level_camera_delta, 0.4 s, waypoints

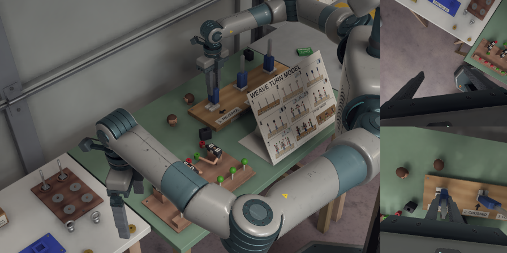R 32 1252 1683, 0 100 -1, 73 0 69, 24. L -186 977 843, 0 100 0, 17 0 99, 128. Base. Camera 1357, -3 65 76, 100 5 0

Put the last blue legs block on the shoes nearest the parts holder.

R500513500500500500512 L500500500
